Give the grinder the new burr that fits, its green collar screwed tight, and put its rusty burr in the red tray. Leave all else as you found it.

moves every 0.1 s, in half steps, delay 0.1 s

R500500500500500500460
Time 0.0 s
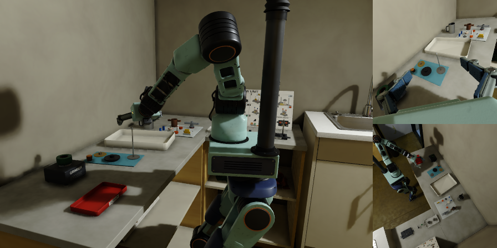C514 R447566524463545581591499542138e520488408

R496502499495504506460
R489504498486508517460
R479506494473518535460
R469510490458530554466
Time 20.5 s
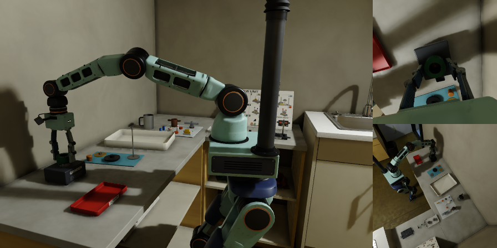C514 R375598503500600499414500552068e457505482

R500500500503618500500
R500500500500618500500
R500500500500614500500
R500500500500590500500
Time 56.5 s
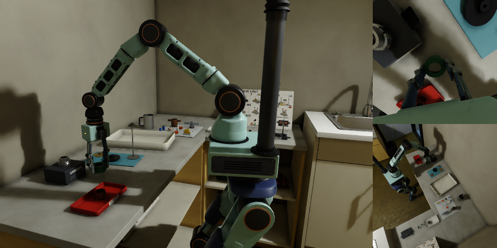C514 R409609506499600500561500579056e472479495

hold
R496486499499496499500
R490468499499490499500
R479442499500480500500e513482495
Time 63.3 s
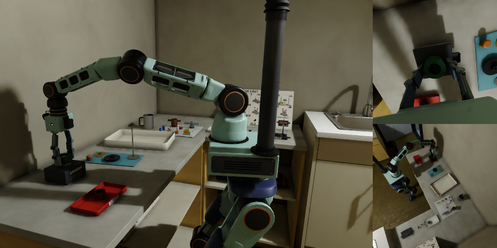C514 R375599503500600501522500598068e456507477

R499496499500482500500
R500494500500462500500
R500494500497432500500
R500496500497404500500
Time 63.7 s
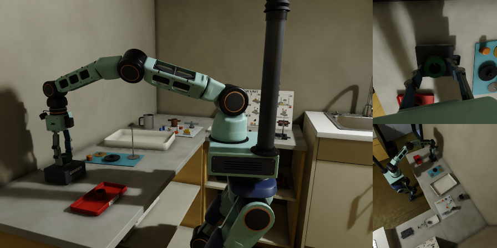C514 R375599503500600500493500600068e456506478

R500498500500388500500
R500498497500382500500
R500500500500382500500
R499500501499380501500
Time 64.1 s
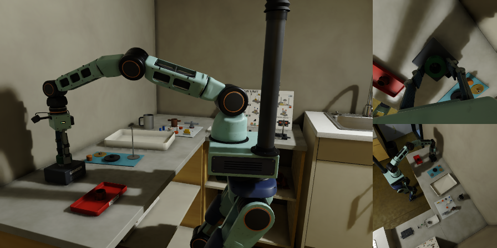C514 R375598503500600500420500560068e457504482

R500500500497382500500
R501500499499380499500
R500500500500382500500
R499500499499382501500
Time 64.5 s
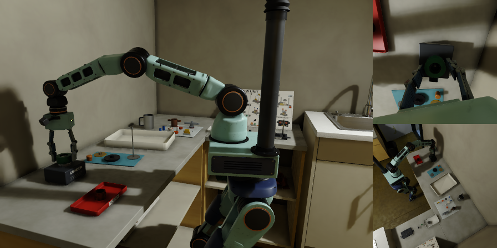C514 R374598503500600500403500477068e457503486

R500500500500380500500
R500500500500380500500
R500500500500384500500
R500500500499384499500
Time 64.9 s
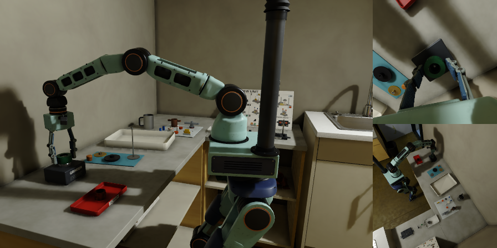C514 R374598503500600500456500410068e458502490

R500500500499380499500
R500500500499382501500
R500500500499382501500
R500500500500382500500
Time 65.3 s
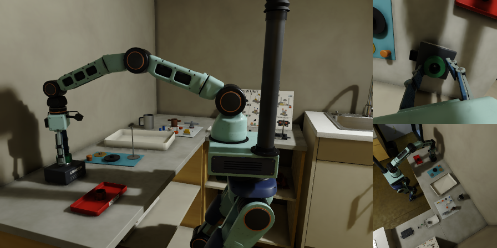C514 R374598503499600500542500409068e458502494

R500502500500380500500
R501500499499382499500
R500500500499382499500
R499500499500382500500
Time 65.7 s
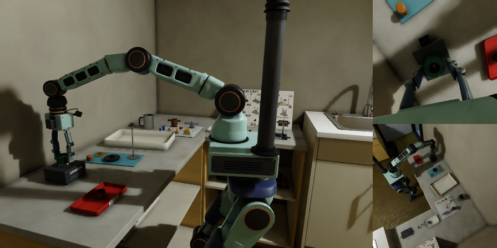C514 R375598503500600500597500476068e459503499

R500500500499384501500
R500500500499382501500
R500502500500380500500
R501502499500382500500
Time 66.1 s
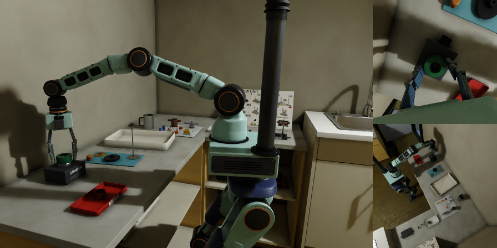C514 R375598503500600500580500560068e459504503

R500500500500386500500
R500498500500392500500
R499500499499420499500
R500500500499448499500
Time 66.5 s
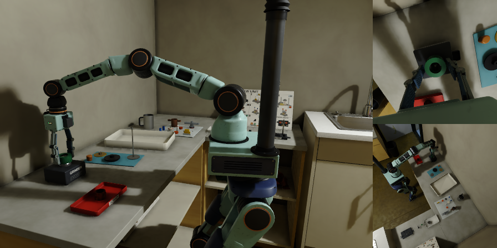C514 R375598503500600500518500598068e459506505

R500502500500474500500
hold
hold
R499500501499500501500
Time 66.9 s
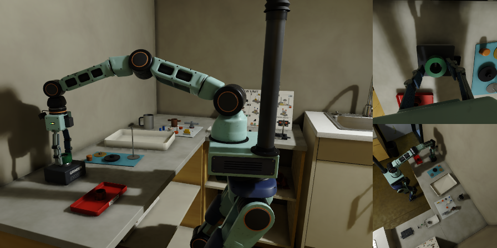C514 R375598503500600500506500600068e459506506

hold
R500498500500500500500
R501500499
hold
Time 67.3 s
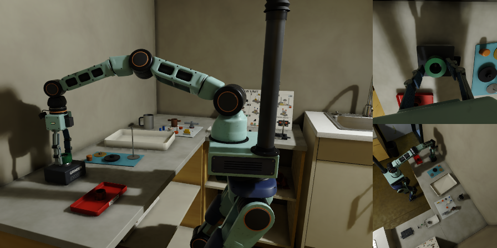C514 R374598503500600500506500600068e460506506

hold
R500500500500500500474
hold
hold
hold
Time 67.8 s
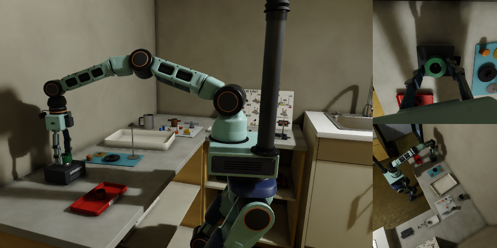C514 R375598503499600500506500600058e460505506

hold
hold
R500500497499510499500
R500500497499526499500
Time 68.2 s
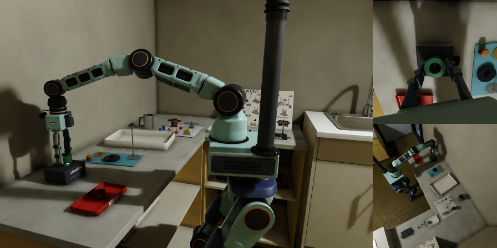C514 R375598503500600500507500600057e460506506

R500500497500552500500
R503500497500584500500
R503500497500608500500
R503500497500616500500
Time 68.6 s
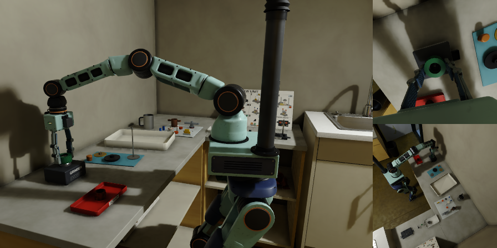C514 R374598503500600500552500586057e459504504

R503500497500618500500
R503500497500618500500
R503500497500620500500
R503500497500620500500
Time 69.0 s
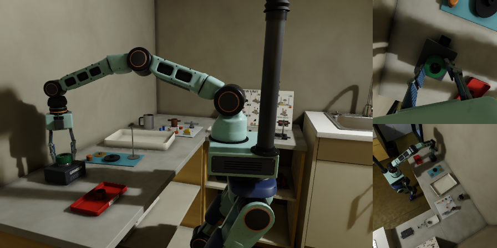C514 R374598503499600500599501516057e459503500

R503500497501620499500
R503500497501620499500
R501500499500618500500
R501500499500620500500
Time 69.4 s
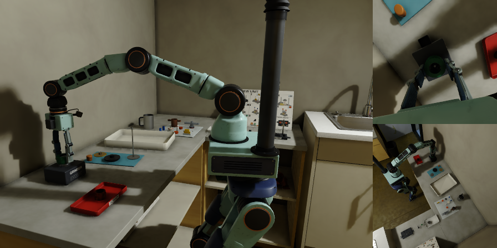C514 R374598503499600500574500433057e459502496

R501500499501620499500
R501500499501620499500
R501500499500618500500
R501500499500618500500
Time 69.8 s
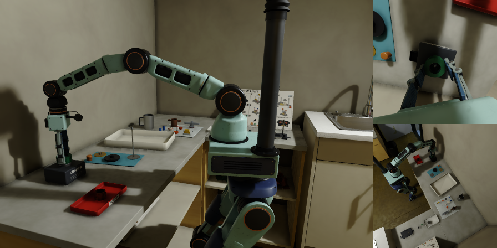C514 R374598503500600500495500400057e458502492

R501500499501618499500
R501500499501618499500
R501500499501618499500
R501500499501618499500
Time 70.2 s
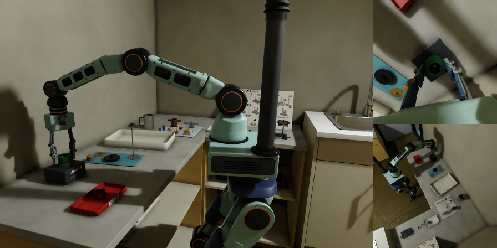C514 R374599503499600500419499441057e458503487

R501500499501618499500
R501500499501618499500
R501500499501618499500
R501500499500618497500
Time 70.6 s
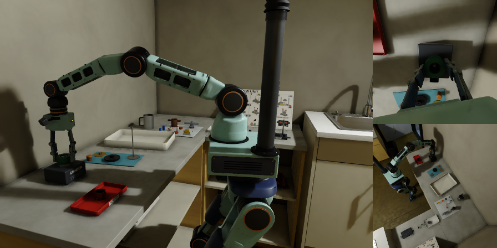C514 R374599503499600500403499524057e457503483

R501500499500618497500
R501500499500620497500
R501500499500618497500
R501500499499614499500
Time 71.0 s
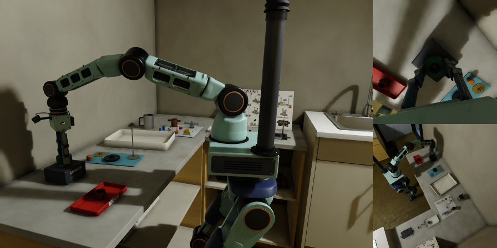C514 R374599503499600500458499591057e456505479

R501500499500596500500
R501500499500568500500
R500500500499540499500
hold
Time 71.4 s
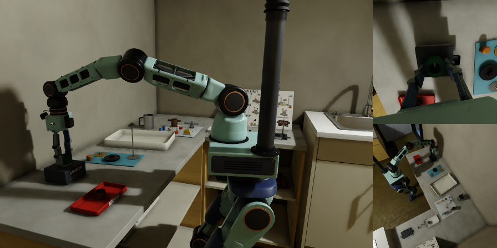C514 R374599503499600500519500598057e456507477

hold
R501500499500500500500
hold
hold
R501500499500500500511
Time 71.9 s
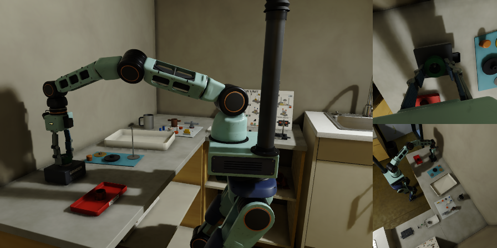C514 R374599503500600500522500598057e456507477

hold
hold
R500500503
R500500503500490500500
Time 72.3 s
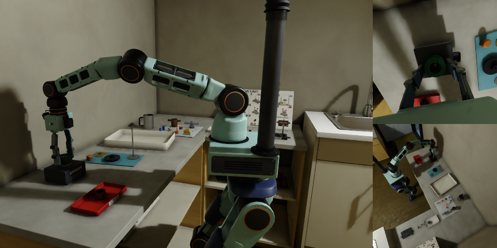C514 R375599503500600500522500598068e456506477

R499500501500474500500
R500500500500446500500
R501500501500416500500
R500500500499394501500
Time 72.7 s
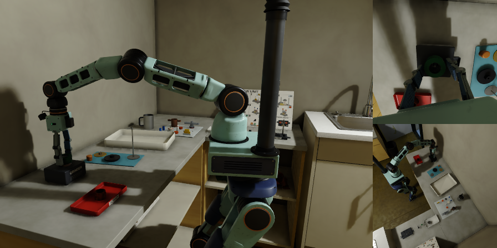C514 R375599503500600500483500599068e456506479

R500500500499386499500
R500500500500384500500
R500500500499382501500
R500498500499382501500
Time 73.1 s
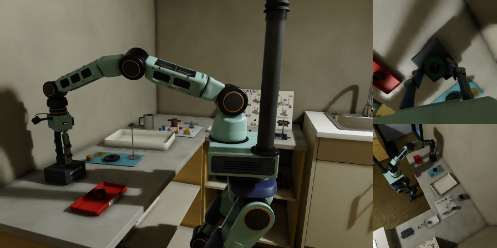C514 R375599503499600500414499551068e457504483

R500500500500382500500
R500502500500380500500
R500500500499380499500
R500498500499382499500e502502510
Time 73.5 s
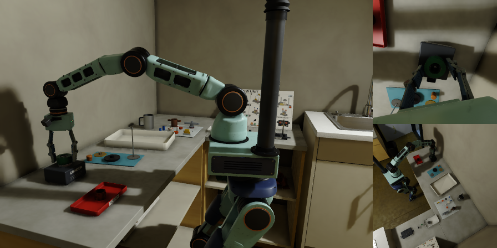C514 R375599503500600500406500466068e457503487

R501500499500382500500
R501500499500382500500
R500500500500380500500
R499500501499380501500
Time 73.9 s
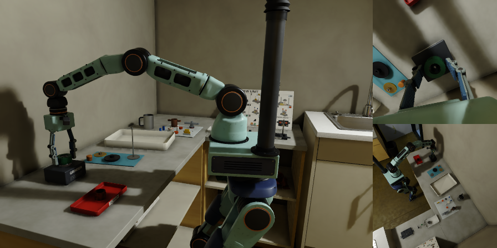C514 R375599503500600501467500406068e458503490

R499500499497382500500
R500500500499384499500
R500502500500382500500
R500500500500382500500
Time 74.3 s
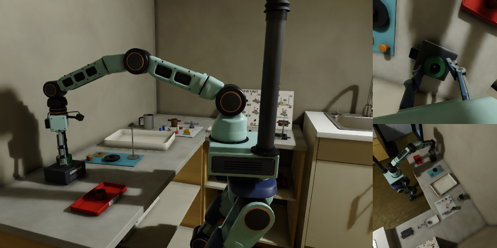C514 R375599503500600500552500414068e458503494

R501498501500382500500
R500500500499384501500
R500500500499382501500
R500500500500382500500
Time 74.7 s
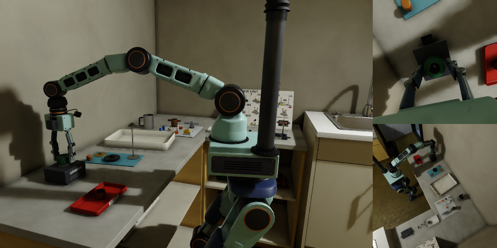C514 R375599503499600500599501486068e459503499

R500500500500380500500
R499500499499382499500
R501500499499382499500
R501502499500384500500
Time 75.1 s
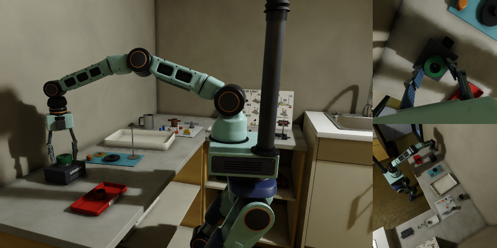C514 R375599503500600500573500568068e459505502

R500500500499386501500
R500500500499404501500
R499500501500432500500
R500500500500462500500
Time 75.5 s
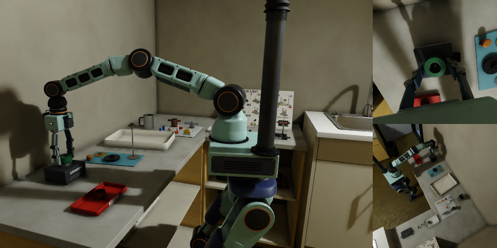C514 R375599503500600500513500599068e460505505

R500500500500484500500
hold
hold
hold
R500500500500500500474
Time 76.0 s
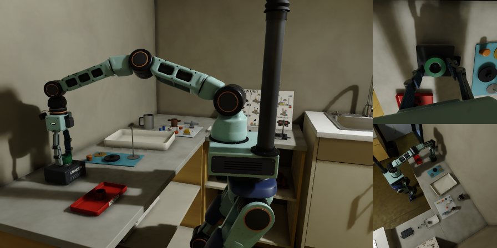C514 R375599503500600500506500600068e460505506

hold
hold
hold
hold
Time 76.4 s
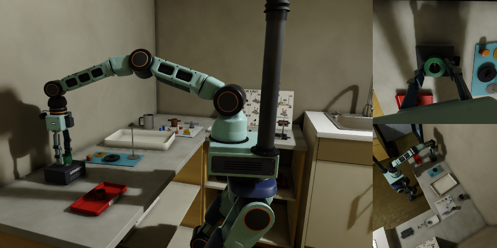C514 R375599503500600500506500600057e460505506

hold
R500500497500510500500
R500500500500526500500
R500500500500552500500
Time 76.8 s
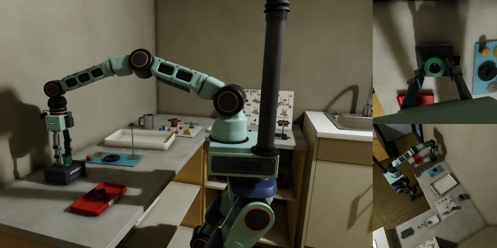C514 R375599503500600500514500599057e460505505

R500502500500584500500
R500502500500608500500
R500502500500614500500
R500502500500618500500
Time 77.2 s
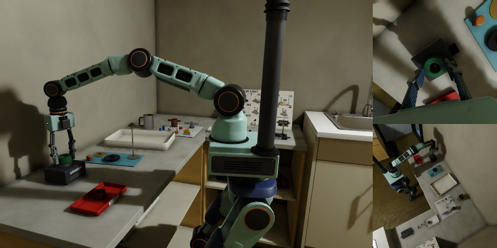C514 R375599503500600500576500565057e459504502

R501502501500620500500
R501502501500618500500
R501502501501618499500
R501502501501620499500
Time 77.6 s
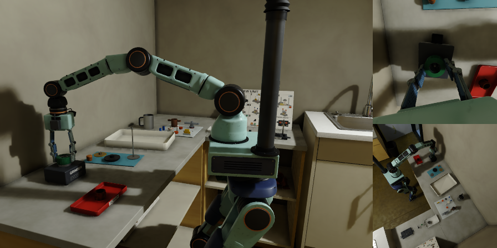C514 R374599503499600500598501481057e459503498

R501502501501618499500
R501502501501618499500
R501502501501618499500
R503502500501618499500
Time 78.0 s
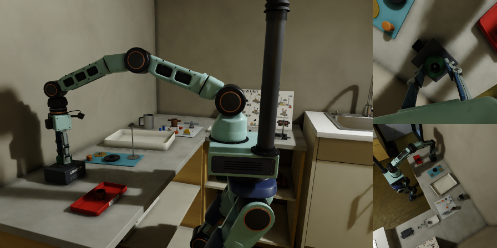C514 R374599503499600500548500412057e458502494

R503502500501618499500
R503502500501620499500
R503502500501618499500
R503502500501620499500
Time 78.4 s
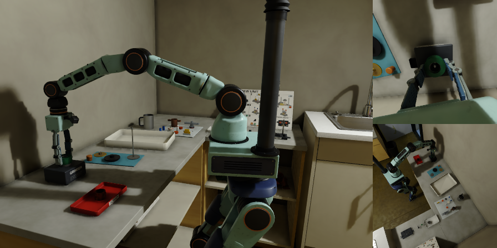C514 R374599503499600500463500407057e458502490

R503502500500618497500
R503502500500618497500
R501502499501620499500
R501502499501620499500
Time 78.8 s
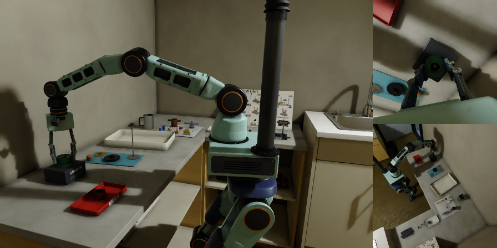C514 R374599503499600500405499470057e457503486

R501502499501620499500
R501502499500618497500
R501502499500618497500
R501502499500618497500
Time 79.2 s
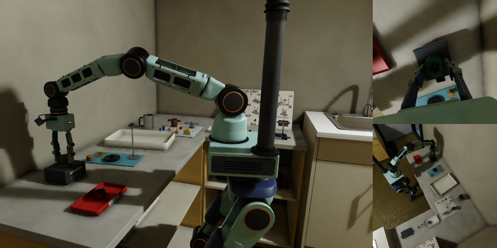C514 R375599503499600500416499555057e457504482

R501502499500618497500
R500504500500618497500
R500504500499614499500
R500506500500596500500
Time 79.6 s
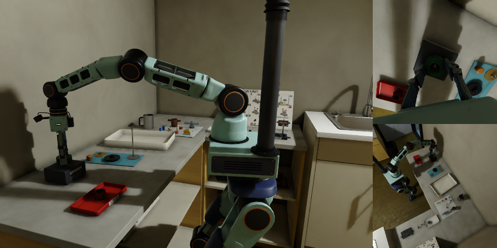C514 R375599503500600500487500599057e456507478

R500506500500570500500
R500506500500544500500
hold
hold
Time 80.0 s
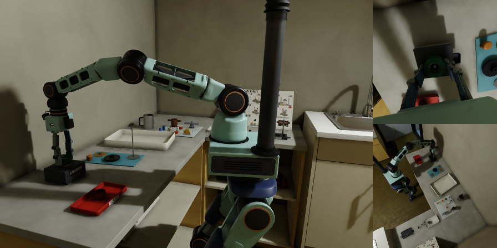C514 R375600503499600500521500598057e456507477

hold
R500504500500502500511
hold
hold
hold
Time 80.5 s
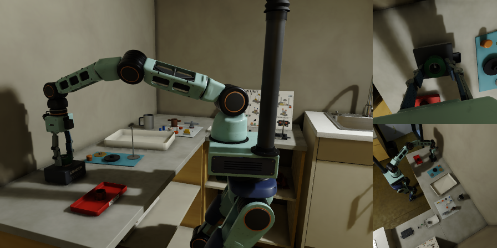C514 R375600503499600500522500598068e456507477

R500498500500492500500
R500498500500480500500
R500496500500462500500
R500496500500444500500
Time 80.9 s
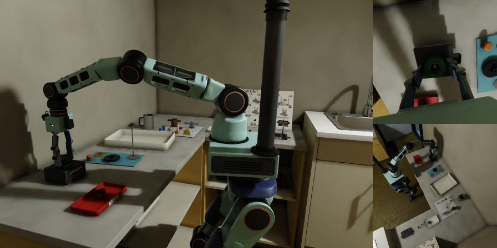C514 R375600503500600500512500599068e456507477

R499498501500440500500
R500500503500454500500
R500500500500472500500
hold
